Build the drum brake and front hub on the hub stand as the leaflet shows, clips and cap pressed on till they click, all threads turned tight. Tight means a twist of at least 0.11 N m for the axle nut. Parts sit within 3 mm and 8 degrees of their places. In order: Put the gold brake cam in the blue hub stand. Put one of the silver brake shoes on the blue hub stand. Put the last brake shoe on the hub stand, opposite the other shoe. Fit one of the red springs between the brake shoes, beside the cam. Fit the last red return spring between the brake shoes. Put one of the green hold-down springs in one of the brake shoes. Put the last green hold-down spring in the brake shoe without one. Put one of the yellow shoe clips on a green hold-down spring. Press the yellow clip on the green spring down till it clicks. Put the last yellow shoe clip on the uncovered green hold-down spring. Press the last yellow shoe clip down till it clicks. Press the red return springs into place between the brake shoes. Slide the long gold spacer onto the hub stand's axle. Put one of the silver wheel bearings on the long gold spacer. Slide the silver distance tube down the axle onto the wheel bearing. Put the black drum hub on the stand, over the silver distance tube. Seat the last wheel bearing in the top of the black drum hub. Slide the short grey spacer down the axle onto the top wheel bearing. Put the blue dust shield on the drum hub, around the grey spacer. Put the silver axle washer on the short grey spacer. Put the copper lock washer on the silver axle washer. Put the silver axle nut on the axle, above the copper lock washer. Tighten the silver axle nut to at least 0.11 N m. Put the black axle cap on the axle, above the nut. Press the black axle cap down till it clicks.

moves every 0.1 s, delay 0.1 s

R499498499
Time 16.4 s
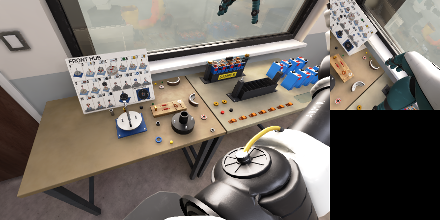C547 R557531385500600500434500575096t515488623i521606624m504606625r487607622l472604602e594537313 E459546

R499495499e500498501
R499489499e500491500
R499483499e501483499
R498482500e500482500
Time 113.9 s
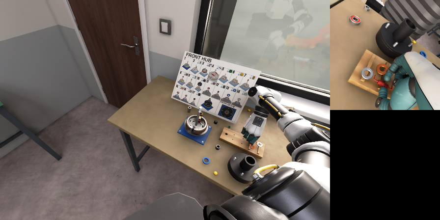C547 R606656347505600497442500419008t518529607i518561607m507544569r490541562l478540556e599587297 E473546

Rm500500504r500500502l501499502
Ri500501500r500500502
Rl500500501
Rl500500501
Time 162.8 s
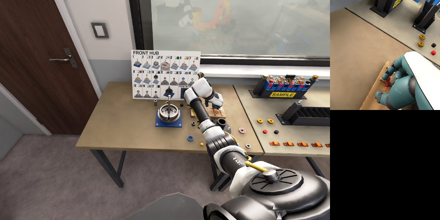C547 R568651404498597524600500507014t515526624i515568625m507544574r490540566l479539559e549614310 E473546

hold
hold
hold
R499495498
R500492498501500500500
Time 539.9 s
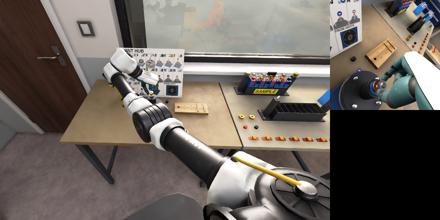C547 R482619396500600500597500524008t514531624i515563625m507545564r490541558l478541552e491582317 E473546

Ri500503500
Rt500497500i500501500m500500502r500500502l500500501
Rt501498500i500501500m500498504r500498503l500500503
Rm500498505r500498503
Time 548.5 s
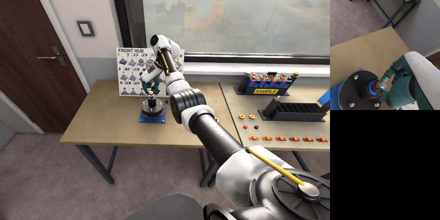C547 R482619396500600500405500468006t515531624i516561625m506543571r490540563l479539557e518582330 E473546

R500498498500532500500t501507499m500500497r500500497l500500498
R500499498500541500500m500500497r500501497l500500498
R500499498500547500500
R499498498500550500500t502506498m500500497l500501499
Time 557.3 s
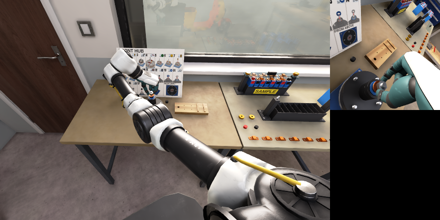C547 R482619396500600501597500524007t514531625i516561626m507545565r490542557l478542552e491583317 E473546

Rt500495500i500504500
Rt500494500i499507499m500500502r500499502l500500502
Rt501498500i499505499m500501504r500498503l501498505
Ri500502499m500499506r500499506
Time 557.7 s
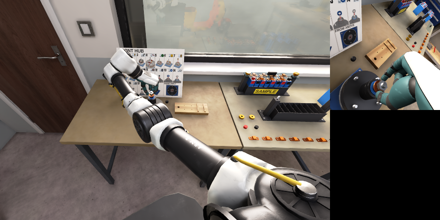C547 R482619396500600500597500524014t514526624i515566626m507545565r490541558l478542553e491582317 E473546

R500498498500499500500m499500504l500500503
R500498498500488500500i500499500l500500502
R500499498500474500500m500500502r500500502
R499499498500465500500m500500502r500500502
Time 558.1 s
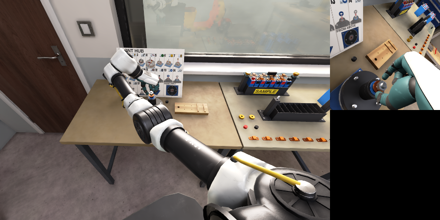C547 R482619396500600500595500531016t514526624i515568625m506545570r490540564l478540558e491585316 E473546

R500498498500458500500m500500502l500499501
R500498498500452500500m500500502
R500499498500448500500
R500498499501447500500
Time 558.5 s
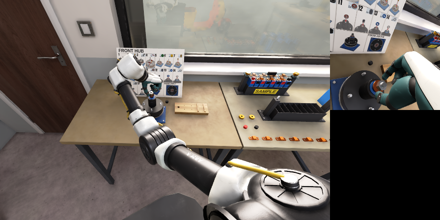C547 R482619396500600499562501579015t514526624i515568625m506544573r490540566l478539559e495601307 E473546

R500499499501447500500m500499501
R500499499501447500500
R499498499500447500500
R499498499500447500500
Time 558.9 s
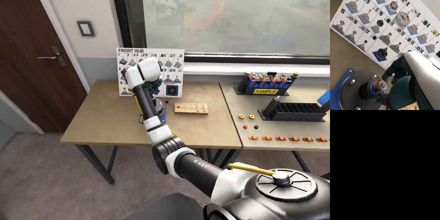C547 R482619396500600500489500599015t515526624i515568625m506543574r490540566l478539559e505610306 E473546

R500498498500447501500
R500498498500449501500
R500498498499466501500
R500497499499486501500t500505500i500496500
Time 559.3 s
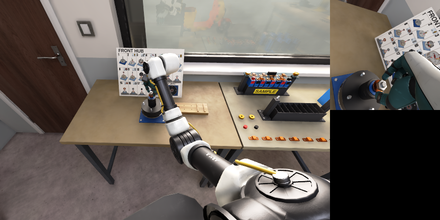C547 R482619396500600501420500560015t515526624i515568625m506543574r490540566l478539559e520607315 E473546

R499498498i500495500
Rt500505500i500495500
Rt500505500i500495500
Rt501500500i501495500
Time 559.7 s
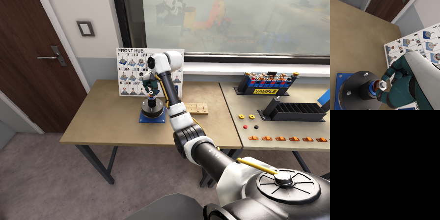C547 R482619395500600500417500555008t514530625i515563625m506543574r490540566l478539559e521607316 E473546

Rt501502499i501498499
Rt501507498i501494498m500500498r500500499l501500499
Rt501509498i501493498m500500497r500500497l501500497
R500498498500502500500m500500497
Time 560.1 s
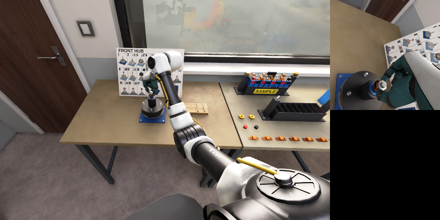C547 R482619396500600500417500556007t515531624i516562625m506543574r490540565l479539559e521606316 E473546

R500498499500519499500m500500497r500500497l501500497
R499499499500539499500t500507498i501493498m500500497r500500497l500500498
R499499498500551500500m500500497l500500498
R499498498500553500500m500500497r500500497l500501498
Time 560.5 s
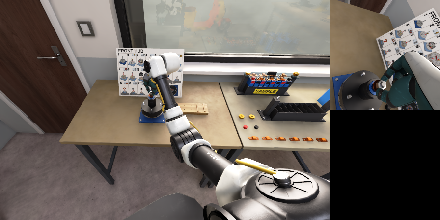C547 R482619396500600499443500582006t514532624i516561626m507544569r491540561l479539555e513610309 E473546

R499498499500553499500
R499498499500553499500t503507498m500500497r499501498l500501499
R499498499501553499500
R499498499500553498500
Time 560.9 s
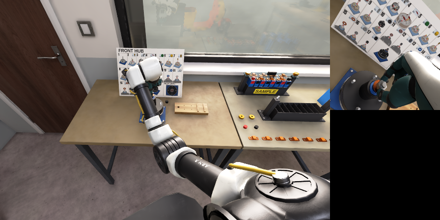C547 R482619396499600499515501599006t513532624i516561625m507544566r490540559l479540553e500607305 E473546

R499498499500553499500i500494498m500501499r500501499l500501499
R499498499500553499500
R499498499500547499500
R499498499500541499500
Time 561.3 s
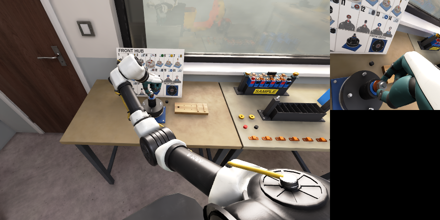C547 R482620396499600500579501561006t514532624i515561625m507545565r490541558l478541552e492594311 E473546

R500498499500535499500
R500497498500523500500
hold
hold
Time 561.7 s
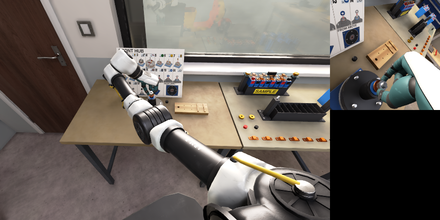C547 R482620396500600500597500525006t514532624i515562625m507545565r490541558l478541552e491583317 E473546

hold
Rt502503499i501496499
Rt499500500i500499500
Rt500498500i500502500
Rt500496500i500504500
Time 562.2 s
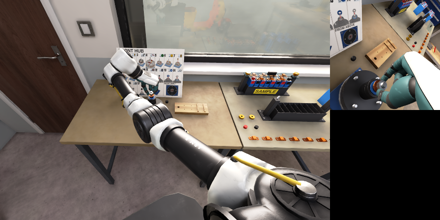C547 R482619396500600500597500525008t514531624i515563626m507545565r490541558l478541552e491583317 E473546

hold
Ri500503500
Rm500501503r500498503l500499503
Rt501499500m500501504
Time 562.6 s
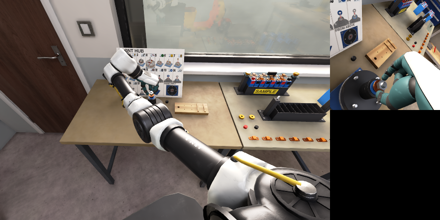C547 R482619396500600500597500525013t514528624i515567625m507545565r490541558l478541553e491583317 E473546

R500499499500492500500m500500505r500499506l500500503
R500499499500478500500m500497505l500500503
R500499498500467500500m499498505l500500502
R500498497500459500500r500500502l500500502
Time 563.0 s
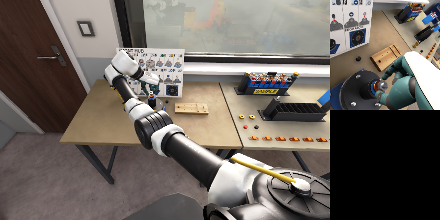C547 R482620396500600499590501544013t515527624i516567626m507543571r490540564l478541557e492588314 E473546

R500498498501452500500
R500499498501447500500m500501501r500500502
R500498499501445500500l501498502
R500498499500445500500
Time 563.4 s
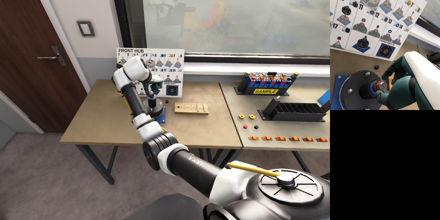C547 R482620396499600499540501592014t515527624i516567626m506543573r490540566l478541558e497604306 E473546

R500498499500445500500m500500501l501499501
R499498499501444500500
R499498498501444500500
R500498498500445500500
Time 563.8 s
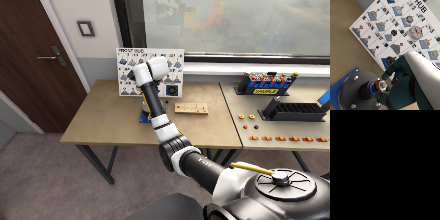C547 R482620396501600500452500588014t515527624i516567626m506543574r490540566l479539560e512610309 E473546

R500498499499445501500
R500498499499445501500
R500498498499445501500
R500497498499449501500
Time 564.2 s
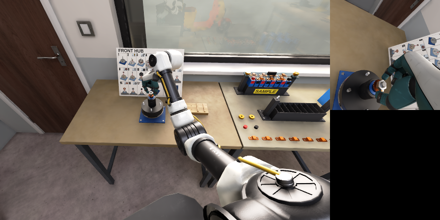C547 R482620396501600501407500536014t515527624i516567626m506543574r490540566l479539560e521605317 E473546

R499497498499458501500
R500497498499464500500
R500498498500470500500
R499497498500482500500
